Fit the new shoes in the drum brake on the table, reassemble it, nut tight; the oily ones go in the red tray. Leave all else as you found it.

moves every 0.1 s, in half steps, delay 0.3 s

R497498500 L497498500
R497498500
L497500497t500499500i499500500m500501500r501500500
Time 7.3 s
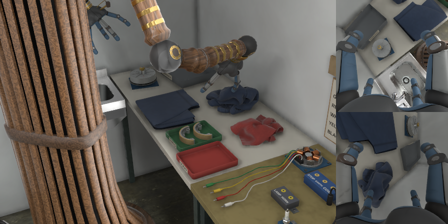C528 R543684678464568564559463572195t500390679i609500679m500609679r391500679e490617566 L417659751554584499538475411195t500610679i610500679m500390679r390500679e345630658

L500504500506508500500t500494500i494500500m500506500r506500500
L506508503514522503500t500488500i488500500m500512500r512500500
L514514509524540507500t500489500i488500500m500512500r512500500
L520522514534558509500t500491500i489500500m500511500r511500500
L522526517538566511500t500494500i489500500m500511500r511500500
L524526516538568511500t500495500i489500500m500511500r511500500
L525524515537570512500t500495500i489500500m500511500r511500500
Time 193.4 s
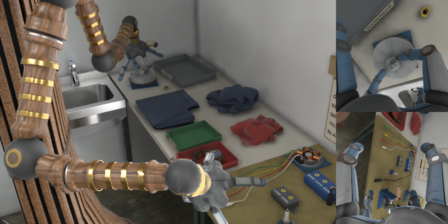C528 R528684476540568561591463482195t500390679i609500679m500609679r391500679e401640464 L451713774513598515563503422054t500537667i644500659m500463667r354500657e421655663

L531474477493494504500
L517488487494498502500
hold
hold
hold
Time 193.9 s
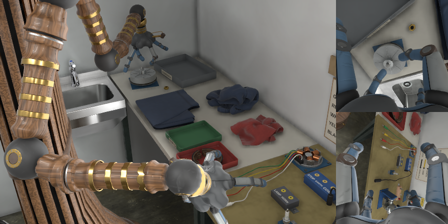C528 R529684476540568561591463482195t500390679i609500679m500609679r391500679e401640464 L460701768508599509567502425054t500537667i644500659m500463667r354500657e425655664

L498498501
hold
Lt500510506i497500502m500491506r505500504
Lt500529513i486500510m500473512r516500512
Lt500557514i475500516m500444514r528500518
Lt500556507i474500514m500443508r531500518
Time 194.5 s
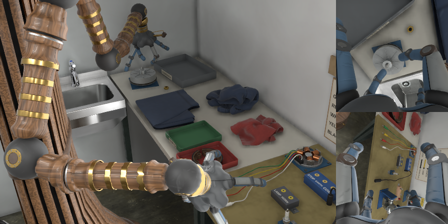C528 R528684476540568561591463482195t500390679i609500679m500609679r391500679e401640464 L460701768508599509566501425057t500538668i643500660m500462668r355500658e425654665

Lt500543498i482500507m500453499
Lt500521496r512500505
Lm500489497
hold
hold
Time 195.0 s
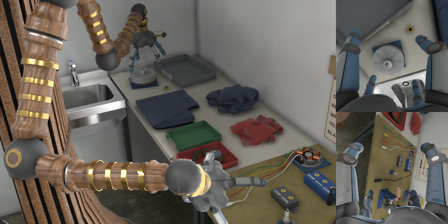C528 R528684476540568561591463482195t500390679i609500679m500609679r391500679e401640464 L460701768508599509566501425193t500607679i610500679m500394680r389500679e425654665

L507498494498496501500t500493500i497500500m500503500r503500500e494500502
L516498485498490501500t500487500i491500500m500509500r508500500
L532498474497484503500t500488500i488500500m500512500r512500500
L550494463493478504500t500491500i489500500m500512500r512500500
L560492456491474505500t500495500i489500500m500511500r511500500
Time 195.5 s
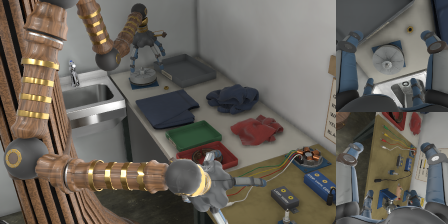C528 R528684476540568561591463482195t500390679i609500679m500609679r391500679e401640464 L461701767508599508568501427194t500606679i608500679m500392679r392500679e424655664

L561494453491472505500t500496500i489500500m500511500r511500500
L559498454491472505500t500496500i489500500m500512500r511500500
L554504457493476504500t500494500i489500500m500512500r511500500
L535514471495484504500t500493500i488500500m500512500r511500500
L517524487t500492500i488500500m500512500r512500500
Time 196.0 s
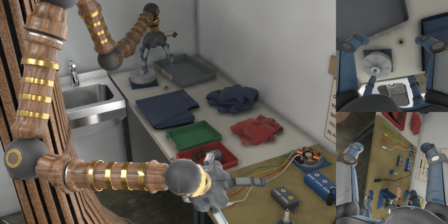C528 R529684476540568561591463482195t500390679i609500679m500609679r391500679e401640464 L476700755502600503583500445162t500593679i590500679m500411679r411500679e429654663

L503524497499498498500t500492500i488500500m500512500r512500500
L498520501t500491500i488500500m500512500r512500500
L498516501t500491500i488500500m500512500r512500500
L498518501t500491500i488500500m500512500r512500500
L498518501t500491500i488500500m500512500r512500500
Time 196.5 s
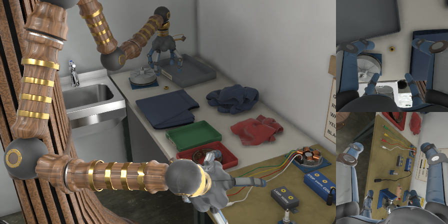C528 R529684476540568561591463482195t500390679i609500679m500609679r391500679e401640464 L483705750500600500589500454133t500581679i572500679m500429679r428500679e430654662

L498518501t500489500i488500500m500512500r512500500
L498516501500500500500t500488500i488500500m500512500r512500500
L498518499t500488500i488500500m500512500r512500500
L498518499t500487500i488500500m500512500r512500500
L498518501t500487500i487500500m500513500r513500500
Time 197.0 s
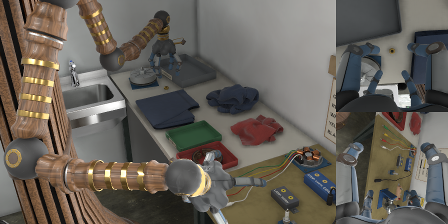C528 R528684476540568561591463482195t500390679i609500679m500609679r391500679e401640464 L483710750500600500589500454096t500564679i553500679m500448679r447500679e430654662

L498516501t500487500i487500500m500513500r513500500
L498516501t500487500i488500500m500507500r512500500
L498518501t500487500i494500500m500506500r506500500
L498518501t500487500i496500500m500504500r504500500
L498516499t500496498i492500497m500509497r508500497
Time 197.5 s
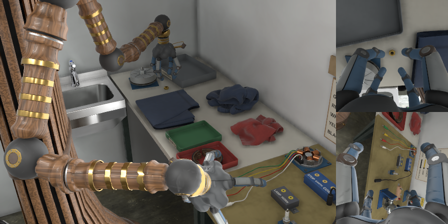C528 R528684476540568561591463482195t500390679i609500679m500609679r391500679e401640464 L483715750500600500589500454062t500546679i537500679m500464679r463500679e429654662

L498512499t500489494i481500491m500519491r519500491
L498506501t500498499i498500499m500502499r502500499
Lt500492498i493500497m500507497r507500497
Lt500489497i490500495m500510495r510500495
Lt500488495i485500492m500515492r515500492
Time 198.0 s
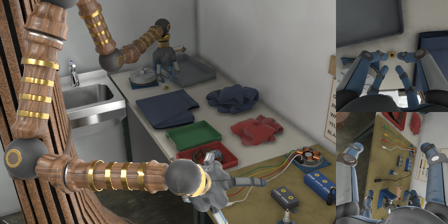C528 R528684476540568561591463482195t500390679i609500679m500609679r391500679e401640464 L483720750500600500589500454029t500529676i520500674m500480674r480500674e429654661

Lt500506504i512500505m500488505r488500505
hold
hold
hold
L498502501t500501500m500498501
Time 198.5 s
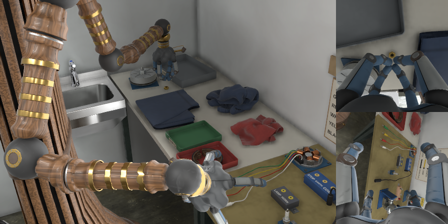C528 R528684476540568561591463482195t500390679i609500679m500609679r391500679e401640464 L483719750500600500589500454023t500524676i519500674m500481674r481500674e429654661

L500510500500504500500
L500522500500510500500
L500536500500512500500
L498548501500510500500
L498540501499506498500
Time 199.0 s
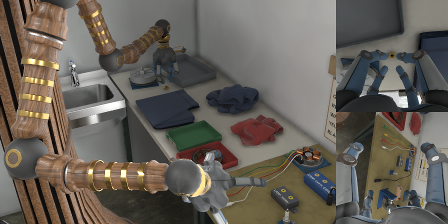C528 R528684476540568561591463482195t500390679i609500679m500609679r391500679e401640464 L483721750500600500588500452042t500531679i531500679m500469679r469500679e429654661

L498526501
hold
L498502499
Lt500497500i497500500m500503500r503500500
L498500501t500491500i492500500m500509500r508500500
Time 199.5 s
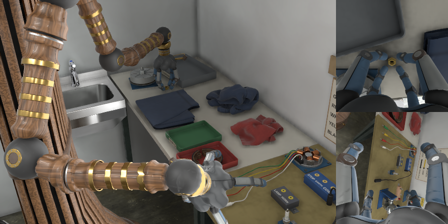C528 R528684476540568561591463482195t500390679i609500679m500609679r391500679e401640464 L483731750500600500584500446042t500531679i531500679m500469679r469500679e429654662

Lt500488500i488500500m500512500r512500500
Lt500497499i495500498m500505498r505500498
Lt500488493i481500490m500519490r519500490
Lt500479487i470500481m500531480r530500481
Lt500473484i464500475m500537475r537500475
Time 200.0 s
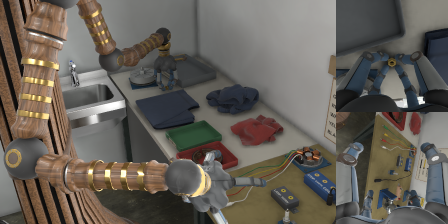C528 R528684476540568561591463482195t500390679i609500679m500609679r391500679e401640464 L483731750500600500585500447024t500522679i523500679m500477679r477500679e429654662

Lt500480489i471499483m500529482r530500482
Lt500481489i474499484m501527483r528501483
hold
L498500501i473498483m501528482r528501482
L498502501
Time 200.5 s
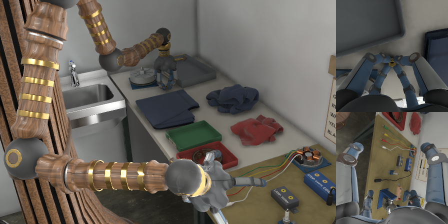C528 R528684476540568561591463482195t500390679i609500679m500609679r391500679e401640464 L483731750500600500585500447018t500519677i519501677m500481677r480499677e429654662

hold
L498494501
L498486501
L498478501
L500472500
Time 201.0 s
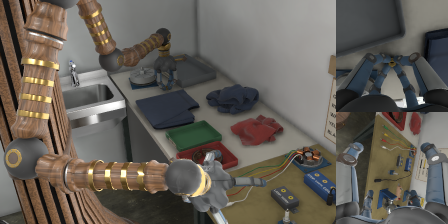C528 R528684476540568561591463482195t500390679i609500679m500609679r391500679e401640464 L483730750500600500585500447019t500519677i519501677m500481677r480499677e429654662

L500472500i473497483r528502482
L498476499
L498486501
hold
hold
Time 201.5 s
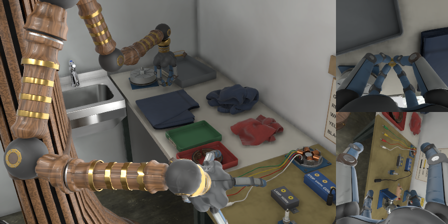C528 R528684476540568561591463482195t500390679i609500679m500609679r391500679e401640464 L483724750501600500585500447019t500519677i519500677m499481677r480500677e429654661

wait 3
L498498501
L494490502500498500500
L491480505500494500500
L484466511500486500500r529503481
L476450517500480500500
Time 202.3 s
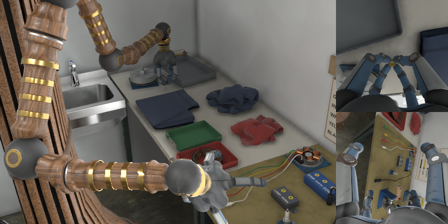C528 R528684476540568561591463482195t500390679i609500679m500609679r391500679e401640464 L483724750500600500585500447019t500519677i519500677m499481677r480500677e429654661

L464436525500470500500
L452432535500458500500t500480488i471497481m502530481r531502480
L438440545498446501500t500477485i468497477m502533477r534502476
L428456554498436501500t500474483i464497473m502537473r538502472
L425476557499432502500t500473482i463497472m502538471r539502470
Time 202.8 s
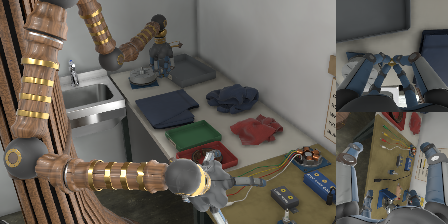C528 R528684476540568561591463482195t500390679i609500679m500609679r391500679e401640464 L475709756501600501595499470019t500519677i519500677m499481677r480500677e429654663

L424494555499432502500
L433502549501440502500
L447508538502454499500
L464508525502468501500
L477506513501482502500
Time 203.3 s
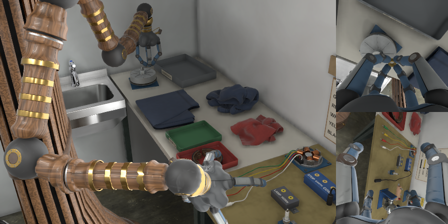C528 R528684476540568561591463482195t500390679i609500679m500609679r391500679e401640464 L456703770500600499595500530018t500519677i518500677m499481677r481500677e432651671

L492502507500492500500
Lt500479487i469496479m503532478r533504477
Lt500482489i474496483m503528482r528504481
L498498499502502501500
hold
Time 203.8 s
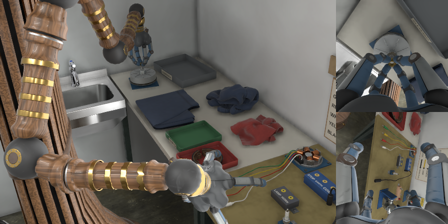C528 R528684476540568561591463482195t500390679i609500679m500609679r391500679e401640464 L451705775500600499589500546018t500519677i518500677m499481677r481500677e432650674

L499498498500500500500
hold
hold
L498500501
L498504501
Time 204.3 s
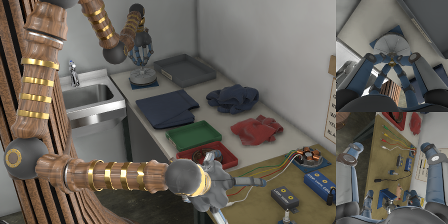C528 R528684476540568561591463482195t500390679i609500679m500609679r391500679e401640464 L451705774500600500589500546019t500519677i519500677m499481677r480500677e432651673

L498506501
L498508499
L498508499
L499508498
L499510498
L498510499
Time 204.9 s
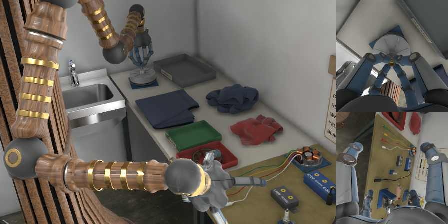C528 R528684476540568561591463482195t500390679i609500679m500609679r391500679e401640464 L451706774500600500589500546019t500519677i519500677m499481677r480500677e432651673

L498510499t499480488i472495481m503530481r531503479
L498514501t499477486i468495478m503533477r535503476
L498500501t499474483i463496473m503538472r539503470
Lt499474483
hold
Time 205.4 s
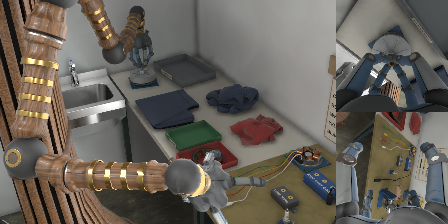C528 R528684475540568561591463482195t500390679i609500679m500609679r391500679e401640464 L451708774500600500589500546018t500519677i518500676m499481677r480500677e432651673

Lt499474483
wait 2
L496500499
L494498500
L494498502t499475483i464495474m504537473r539504471
L496500501t499480488i471495481m504531480r532504478
